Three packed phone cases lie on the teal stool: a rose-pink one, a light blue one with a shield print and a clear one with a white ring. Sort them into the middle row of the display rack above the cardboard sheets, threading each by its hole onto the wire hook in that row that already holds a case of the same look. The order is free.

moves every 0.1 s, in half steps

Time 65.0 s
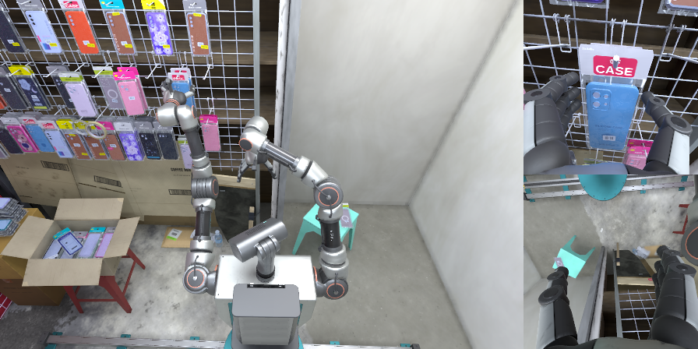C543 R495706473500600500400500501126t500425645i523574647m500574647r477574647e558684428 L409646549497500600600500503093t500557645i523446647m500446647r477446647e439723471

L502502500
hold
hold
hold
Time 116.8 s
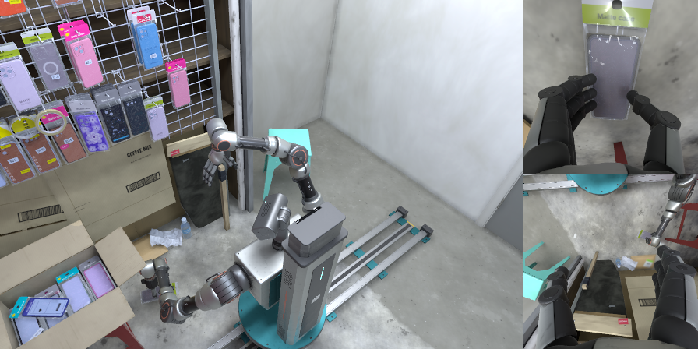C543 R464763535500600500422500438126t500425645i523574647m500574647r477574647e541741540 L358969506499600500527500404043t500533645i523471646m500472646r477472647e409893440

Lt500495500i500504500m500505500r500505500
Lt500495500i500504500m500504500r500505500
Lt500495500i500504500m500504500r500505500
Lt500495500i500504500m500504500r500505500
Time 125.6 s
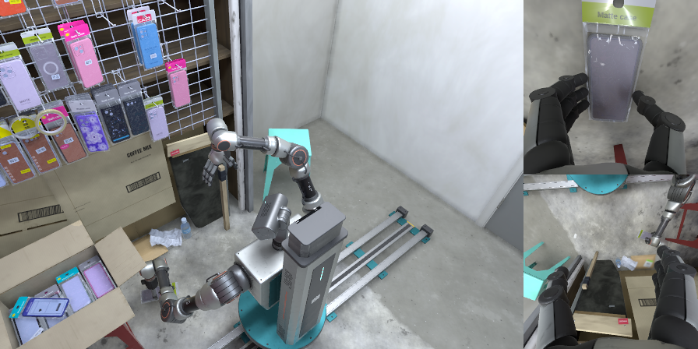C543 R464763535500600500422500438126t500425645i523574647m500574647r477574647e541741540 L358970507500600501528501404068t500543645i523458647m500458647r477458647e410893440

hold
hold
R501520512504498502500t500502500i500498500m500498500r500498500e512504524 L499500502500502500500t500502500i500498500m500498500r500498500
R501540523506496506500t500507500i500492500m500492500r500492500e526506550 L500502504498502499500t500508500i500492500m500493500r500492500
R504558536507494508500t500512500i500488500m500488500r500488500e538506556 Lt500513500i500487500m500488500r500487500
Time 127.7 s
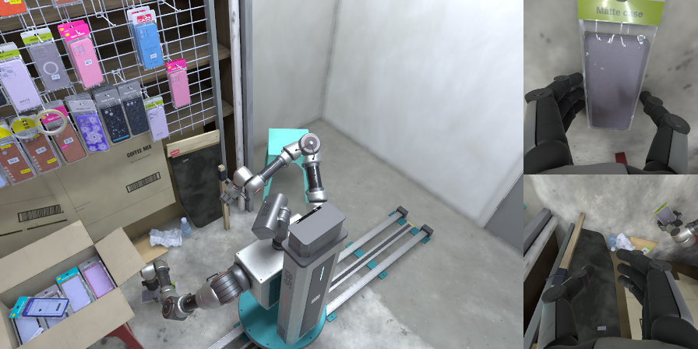C543 R464841566462590520449498414031t500468646i523516647m500516647r477516647e563764585 L358975507500600500527500404084t500554645i523453646m500453646r477453647e411893444

R497590505504484509500t500513499 Li500498500r500505500
R496590503504482509500t500508500i500499500m500499500r500499500 Lt500496500i500501500m500501500r500501500
R497590501504484509500t500504498i500497499m500497499r500497499 Lt500491500i500504500m500503500r500501500
R496590498502484508500t500502500i500499500m500499500r500499500 Lt500490500i500505500m500504500r500501500
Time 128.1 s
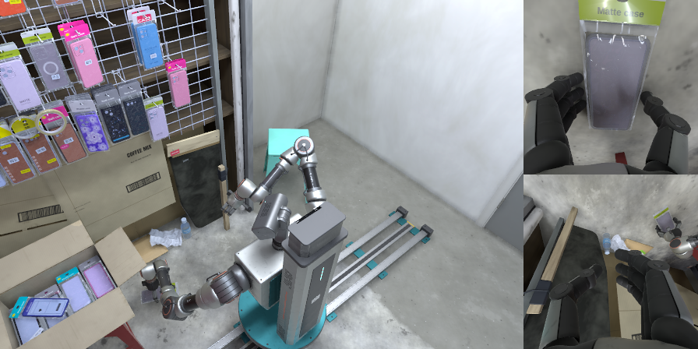C543 R463861567454587518460498408018t500479645i523515647m500515647r477515647e559777594 L358975507500600500527500404084t500554645i523453646m500453646r477454647e411893444

R494590494502482508500e483578536 L504500502i500505500m500504500r500504500
R492590494502482508500t500504500i500499500m500499500r500499500 L519502508m500504500r500505500
R493590492502482508500t500502500i500501500m500501500r500501500 L537502515t500493500i500505500m500504500r500505500
R493590492502482508500i500500499m500500499r500500499 L551504520r500505500
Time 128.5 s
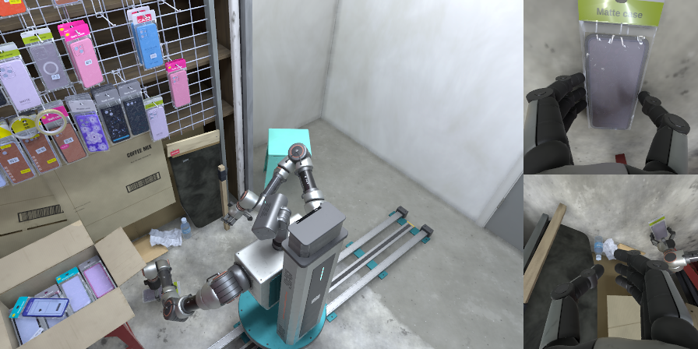C543 R462881565447584513473498404014t500481645i523514647m500514647r477514647e556796602 L362975509500600500527500404078t500551645i523455646m500455646r477456647e412895443

R490590488502482508500t500504498i500499499m500499499r500499499e495606527 L555504525
R487588486501482507500t500501500i500500501m500500501r500500501e497616519 L559504525
R487588486501482507500t500503499i500499500m500499500r500499500 L559504525
R483588484502484508500t500504499i500498500m500498500r500498500 L559504525
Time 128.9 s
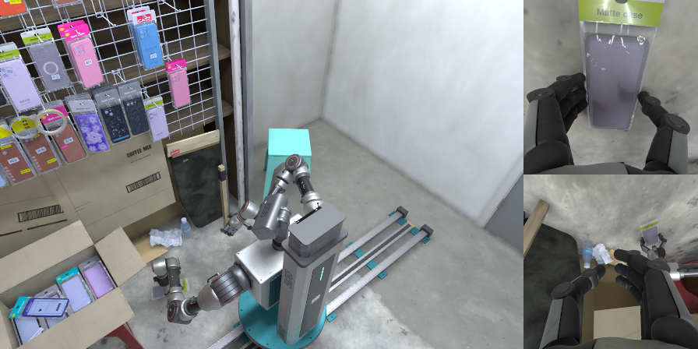C543 R459901562442581506487498401013t500483644i523514647m500514647r477514647e554819606 L374975514500600500527500404077t500551645i523456646m500456646r477456647e416899442

R483586482502484508500i500498499m500498499r500498499 L559504525
R480586478501482507500t500500501i500501500m500501500r500501500 L559506525
R478584477501482507500 L559506525
R476584476501484507500i500502501m500502501r500502501 L559504525
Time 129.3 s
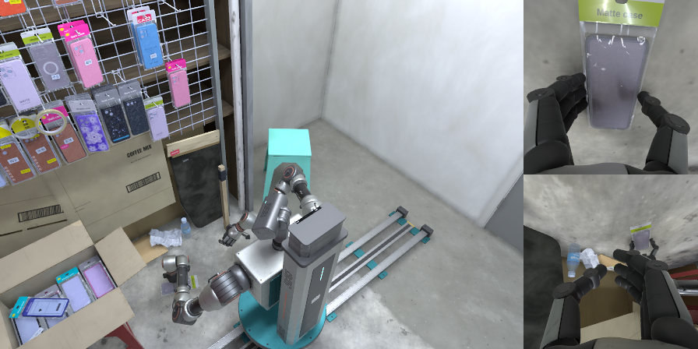C543 R455920558437578500500499400010t500485644i523513646m500513646r477513646e551838605 L386975520500600500527500404077t500551645i523456646m500456646r477456647e421902443

R474582473499484506500 L561504526
R471580469499484506500e479570475 L561504526
R469578468499486506500 L558504524
R469578470501486507500 L551506523
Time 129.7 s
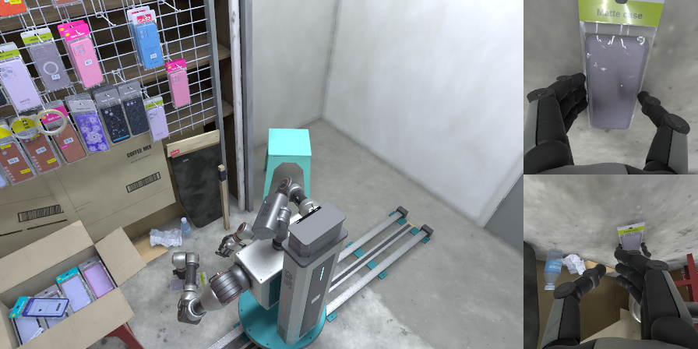C543 R449939551434575492511499401013t500484645i523514647m500514647r477514647e547854599 L399975525500600500527500404077t500551645i523456646m500456646r477457647e426905445

R468576467501486507500 L543504518t500495500i500502500m500502500r500502500
R466574466499486506500 L527504510t500498500i500501500m500501500r500501500
R467570469499486506500 L510504503t500501500i500499500m500499500r500499500
R475556475499488506500 Lt500502500i500498500m500498500r500498500
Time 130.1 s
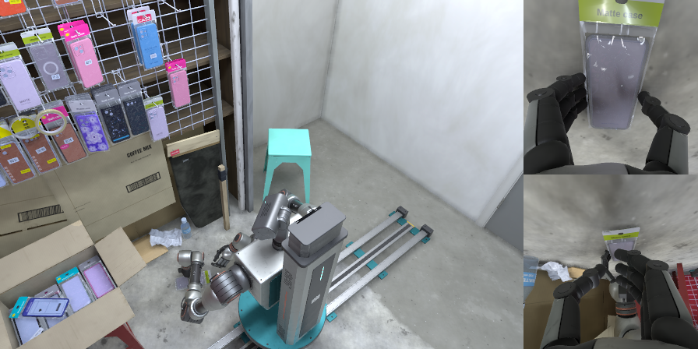C543 R441955543432572484523500403013t500484645i523514647m500514647r477514647e543871590 L404975528500600500527500404078t500551645i523456646m500456646r477456646e428906446

R483538482498492504500 Lt500502500i500498500m500497500r500498500
R490520493 Lt500503500i500497500m500497500r500497500
R496506498 Lt500506500i500492500m500493500r500492500
Lt500510500i500488500m500491500r500487500
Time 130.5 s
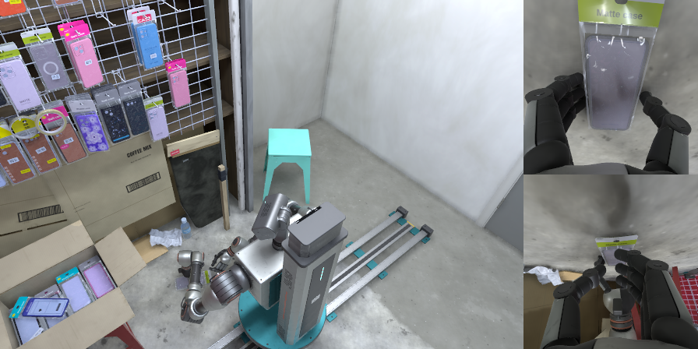C543 R439961540432571481526500403013t500484645i523514647m500514647r477514647e542876586 L404975528500600500527500404085t500554645i523452646m500452646r477452647e429906447

Lt500507500i500491500m500492500r500490500
Lt500502500i500496500r500495500
Lt500498500
R498500499 Lr500501500
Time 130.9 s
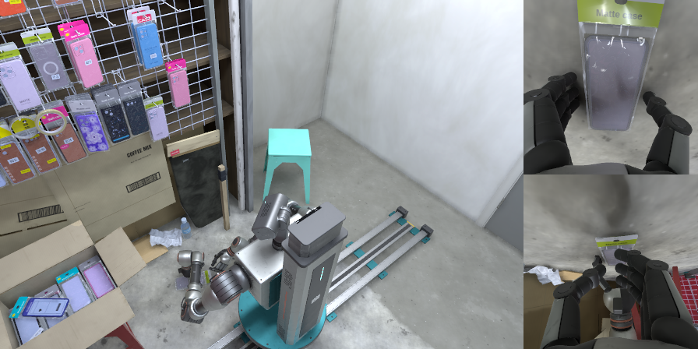C543 R439960541432571481526500403013t500484645i523514647m500514647r477514647e542876586 L404975528500600500527500404096t500558645i523444647m500444646r477443647e429906446

R487508491 L498498499501500503500
R475516482
R469520477 L499500497501500503500
R467522476 L499500497500500504500
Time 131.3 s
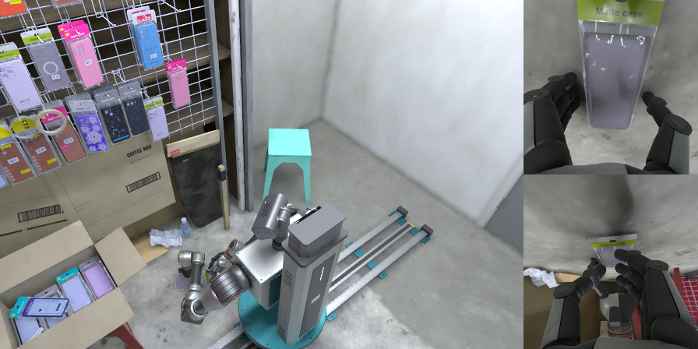C543 R434964536432571481526499403013t500484645i523514647m500514647r477514647e538879582 L404975527498600501527501404096t500558645i523444647m500444646r477444647e429906446

R469522477 L499500497500500504500
R476522481 L497500496500500504500
R485516490
R493512496 L498500499501498503500
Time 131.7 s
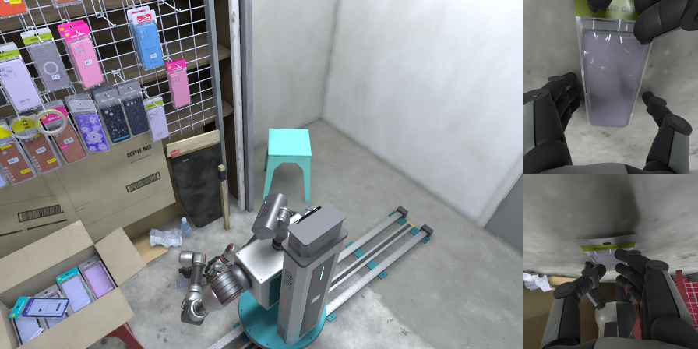C543 R429968533432571481526500403013t500484645i523514647m500514647r477514647e534883576 L404975527495600501527502404096t500558645i523444647m500444646r477444647e429906445

R499512497 L499500497502498505500
R500512500 L499500497
R500512500 L498500499501500503500
R500512500
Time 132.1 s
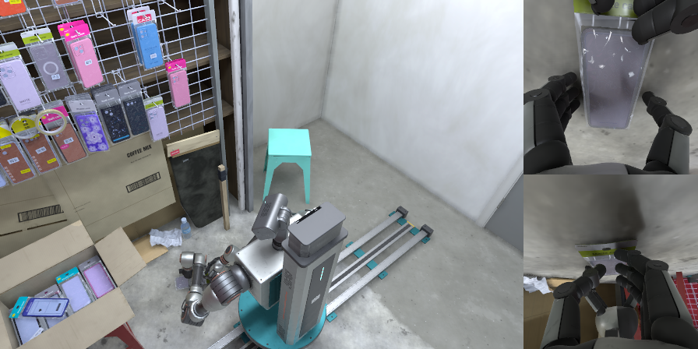C543 R429971533432571481526499403013t500484645i523514646m500514647r477514647e534885574 L403975526492600501527503404096t500558645i523444647m500444646r477444647e429907444

R500508500
Ri500501500
hold
Ri500502501
L498500499
L493502496
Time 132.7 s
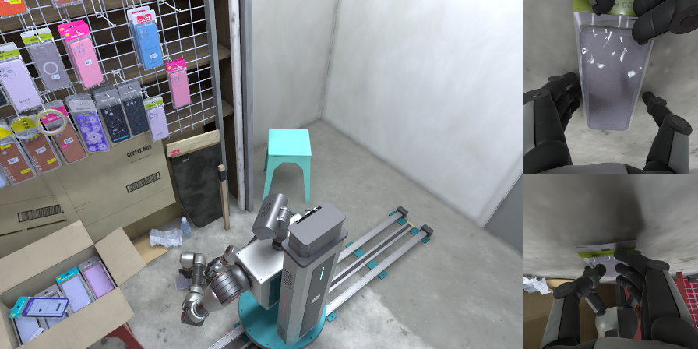C543 R429971533432571481526499403013t500484645i523514646m500514647r477514647e534885573 L403975526492600501527504404096t500558645i523444647m500444646r477444647e429907444

L489504494
Ri500502502 L493502496
L496502498
Ri500503502
Lt500495500i500505500m500505500r500505500
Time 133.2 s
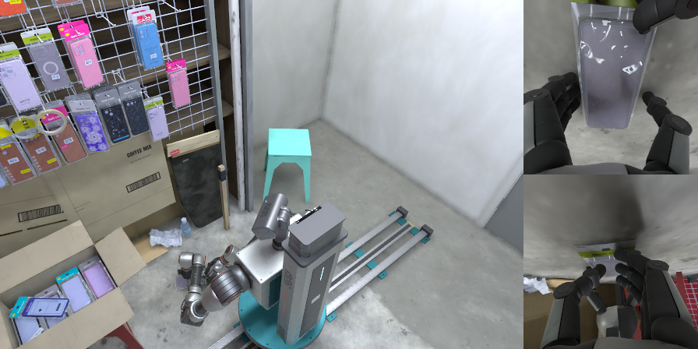C543 R429971533432571481526499403013t500484645i523514646m500514647r477514647e534885573 L402975526492600501528503404096t500558645i523444647m500444646r477444647e429906444

hold
Li500505500m500506500r500505500
Li500505500m500506500r500505500
Ri500504502 Lt500496500i500505500m500501500r500505500
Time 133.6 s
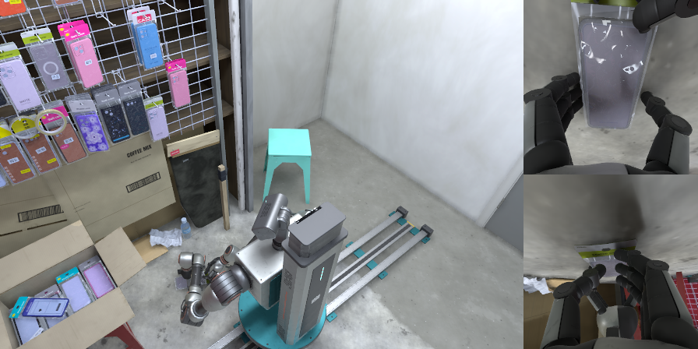C543 R429971533432571481526499403013t500484645i523514646m500514647r477514647e534885573 L402975525492600501528503404088t500555644i523449646m500450646r477450647e429906443

Li500505500m500499500r500505500
Lt500495500i500501500r500505500
Lt500499501m500501500r500501500
Lt500494501i500503500m500504500r500503500
Lt500489501i500507500m500507500r500505500
Ri500504502 Lt500485500i500509500m500508500r500508500
hold
Lt500484500i500509500m500508500r500509500
hold
Li500509500
hold
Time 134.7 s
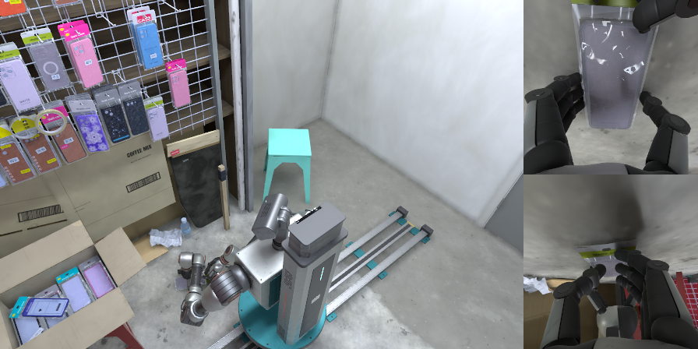C543 R429971533432571481526499403013t500484645i523514647m500514647r477514647e534885573 L402975525492600501528503404083t500553645i523452647m500452646r477453647e429906444

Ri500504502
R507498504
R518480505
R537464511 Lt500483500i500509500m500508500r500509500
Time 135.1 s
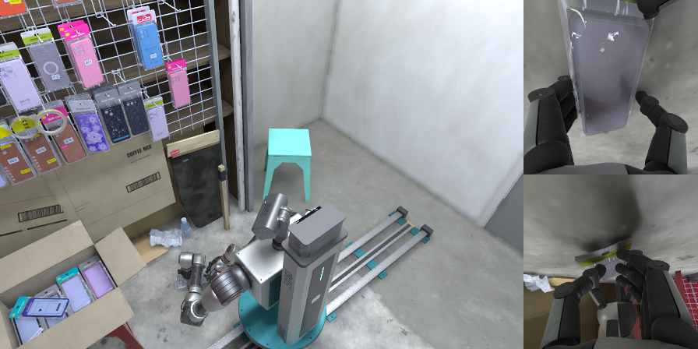C543 R432967534432571481526499403013t500484645i523517648m500514647r477514647e535883576 L402975525492600501527503404069t500545645i523459646m500458646r477459647e429906444

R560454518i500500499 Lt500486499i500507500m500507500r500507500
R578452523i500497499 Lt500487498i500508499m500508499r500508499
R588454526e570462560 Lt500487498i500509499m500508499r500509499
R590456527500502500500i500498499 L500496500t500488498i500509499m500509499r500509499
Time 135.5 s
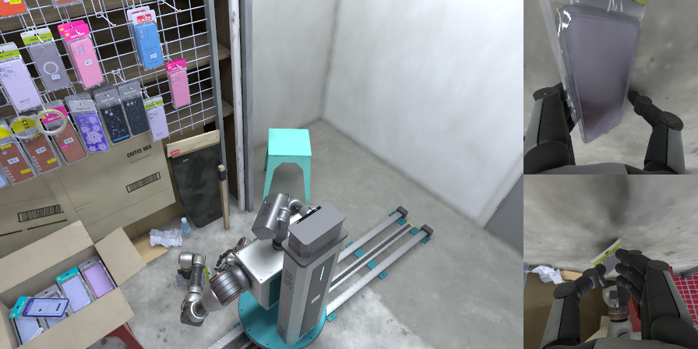C543 R449957539432571482525500403013t500484645i523515647m500514647r477514647e548875589 L402975525492600501527503404050t500534644i523467646m500466646r477467646e429906443

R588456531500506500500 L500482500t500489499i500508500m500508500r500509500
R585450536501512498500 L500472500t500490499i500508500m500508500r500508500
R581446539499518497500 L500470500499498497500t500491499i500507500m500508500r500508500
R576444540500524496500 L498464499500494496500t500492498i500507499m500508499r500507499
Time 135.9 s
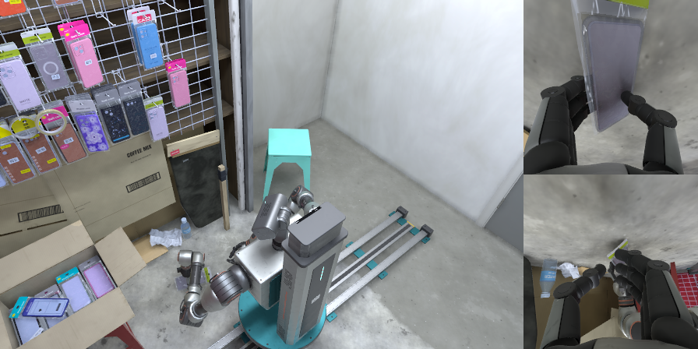C543 R468946547431572490514500401013t500484645i523515647m500514647r477514647e566867598 L402969525493600501529503404030t500523643i523476646m500475645r477477646e428906443

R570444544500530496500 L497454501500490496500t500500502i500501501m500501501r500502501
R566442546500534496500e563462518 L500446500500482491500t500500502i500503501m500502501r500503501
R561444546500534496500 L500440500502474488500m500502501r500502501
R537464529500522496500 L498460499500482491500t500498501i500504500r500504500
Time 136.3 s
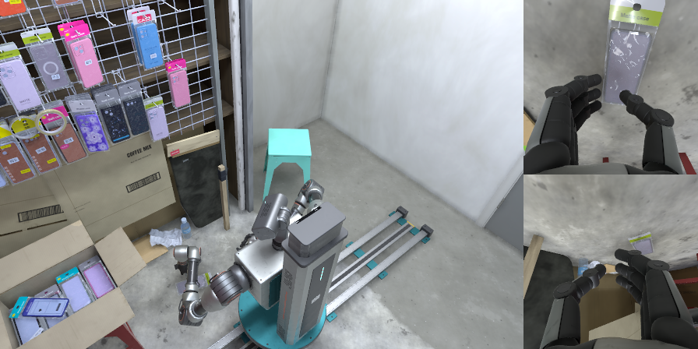C543 R481934557433574506491500400013t500484645i523515647m500514647r477514647e580859602 L402957525500600502542502409026t500522644i523479646m500478646r477480646e427905443

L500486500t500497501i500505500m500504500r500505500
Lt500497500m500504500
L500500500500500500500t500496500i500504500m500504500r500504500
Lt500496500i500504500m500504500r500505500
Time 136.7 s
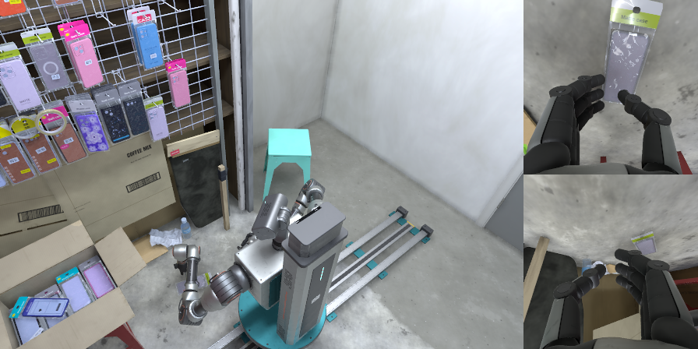C543 R482934557434575507489500401013t500484645i523515647m500514647r477514647e581858602 L402956525500600502543501410019t500519645i523483646m500483646r477485646e427905443

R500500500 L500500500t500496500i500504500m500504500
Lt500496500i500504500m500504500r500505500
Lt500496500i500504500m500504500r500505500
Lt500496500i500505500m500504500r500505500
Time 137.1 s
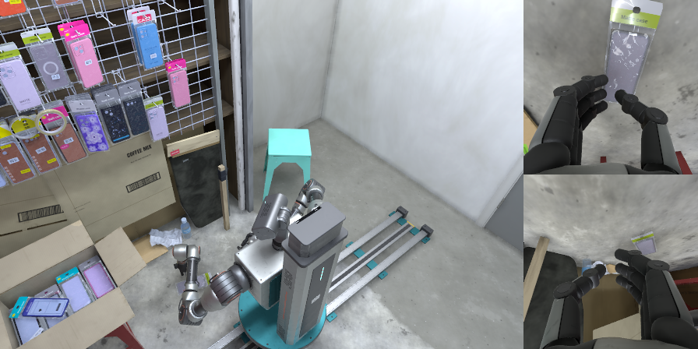C543 R482934557434575507489500401013t500484645i523515647m500514647r477514647e581858602 L402956525500600502543501410010t500515645i523488646m500487646r477490647e427905443

Lt500496500m500504500r500505500
Lt500496500i500505500m500504500r500505500
Lt500496500i500505500m500504500r500504500
R493504496500498500500 L501502498t500505500i500494500m500495500r500491500
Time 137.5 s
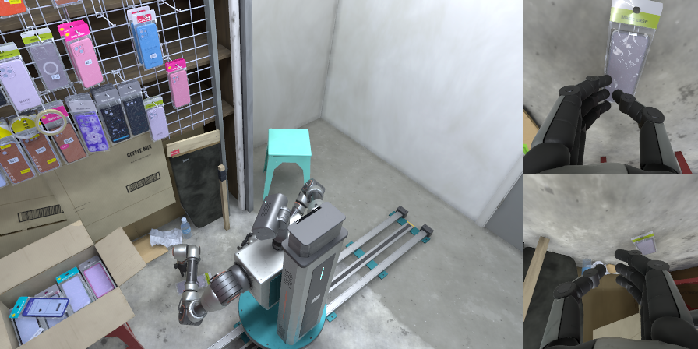C543 R482934557434575507490500401013t500484645i523515647m500514647r477514647e581858602 L402956525500600502543501410002t500511645i523493647m500491646r477495647e427905443

R478514491500492500500 L498506495t500512500i500487500m500488500r500487500
R460522486499488502500 L497508494499502502500t500517500i500482500m500485500r500481500
R449528482499484502500 L495508493501502503500t500519500i500481500m500483500r500479500
R442532481501482503500 L496510491501502503500t500520500i500482500m500482500r500479500
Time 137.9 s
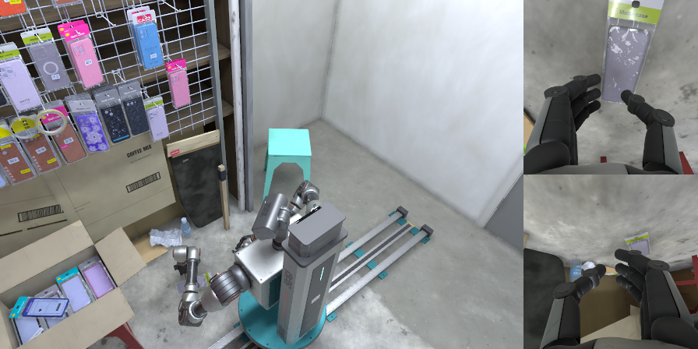C543 R472939554433574500500500400013t500484645i523515647m500514647r477514647e574861601 L401958524499600502542502409035t500527645i523474647m500475646r477474647e427905442

R441532480501482503500 L496510491t500521500i500480500m500480500r500480500
R441532480499482502500 L495510493499500502500t500521500i500479500m500479500r500480500
R441532478499482502500 L495508493501500503500t500521500i500479500m500479500r500480500
R441532478499482502500 L496508491501502503500t500517500i500484500m500483500r500484500
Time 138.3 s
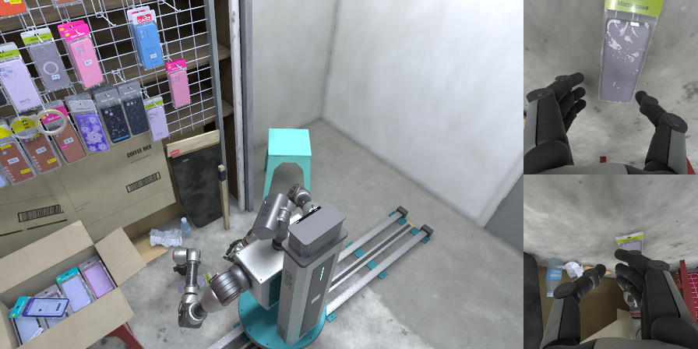C543 R459946549432573490514499401013t500484645i523515647m500514647r477514647e561865598 L400960522498600502541503409081t500550645i523450647m500451647r477451647e427906440

R441532480499482502500e441512482 L496510491
R442530481501482503500e441512480 L497510494499502502500
R442530481501482503500e445514475 L497508494
R441532480499482502500e445516471 L497508494501502503500
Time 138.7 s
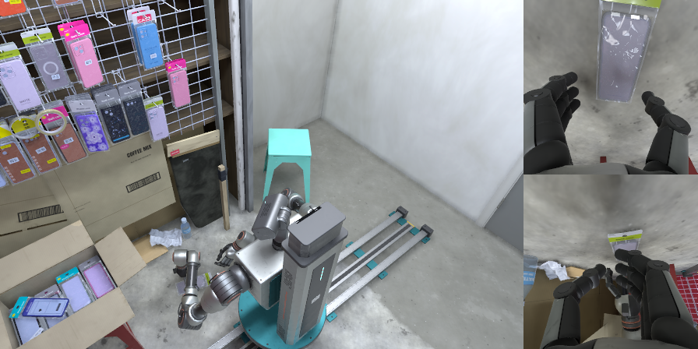C543 R446953544433572481527500404013t500484645i523515647m500514647r477514647e549868594 L399962521496600502540503408096t500557645i523444647m500444647r477444647e427906439

R441534480499484502500e444518468 L495510493
R447534481501486503500 L495510493501500503500
R455532483501488503500 L496510491
R462530487 L496510491499502502500
